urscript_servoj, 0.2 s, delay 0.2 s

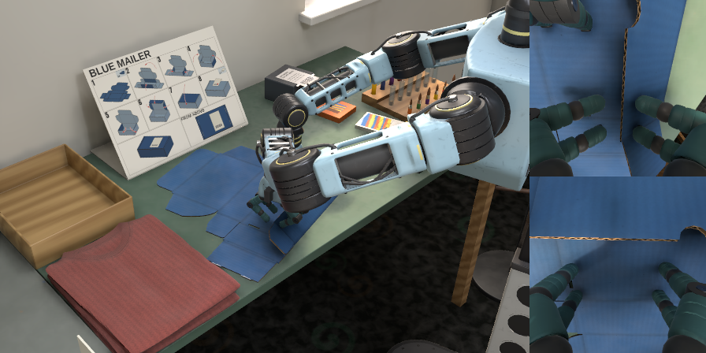R joints 67 2 -95 53 75 -72 -36, 506 2 816, 0 0 -100, -1 100 0, 90, tips 18 -52 131, 19 54 131, -19 51 131, -19 -53 131. L joints 67 36 -96 89 72 -71 57, 455 144 822, -1 -1 -100, -100 0 1, 27, tips 19 24 108, 19 -19 108, -19 -19 108, -19 24 108. Torso joints 757. Base. Camera -127 1197 1807, 41 -70 -58, -86 -51 0
servoj([1.1720, 0.0327, -1.6635, 0.9274, 1.3036, -1.2557, -0.6238]) # right
rq_move(50) # right
set_thumb([0.018, -0.052, 0.131]) # right
set_index([0.019, 0.054, 0.131]) # right
set_middle([-0.019, 0.051, 0.131]) # right
set_ring([-0.019, -0.053, 0.131]) # right
servoj([1.1652, 0.6219, -1.6697, 1.5593, 1.2512, -1.2420, 1.0023]) # left
rq_move(194) # left
set_thumb([0.019, 0.024, 0.108]) # left
set_index([0.019, -0.019, 0.108]) # left
set_middle([-0.019, -0.019, 0.108]) # left
set_ring([-0.019, 0.024, 0.108]) # left
set_torso([0.757])
set_base([0.000, 0.000, 0.0000])

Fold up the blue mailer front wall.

servoj([1.1723, 0.0332, -1.6606, 0.9262, 1.3026, -1.2530, -0.6248]) # right
rq_move(55) # right
set_thumb([0.019, -0.051, 0.132]) # right
set_index([0.019, 0.052, 0.131]) # right
set_middle([-0.019, 0.052, 0.131]) # right
set_ring([-0.019, -0.052, 0.132]) # right
servoj([1.1639, 0.6235, -1.6703, 1.5652, 1.2406, -1.2409, 1.0160]) # left
rq_move(195) # left
set_thumb([0.019, 0.023, 0.109]) # left
set_ring([-0.019, 0.022, 0.109]) # left
set_base([0.000, 0.000, -0.0009])
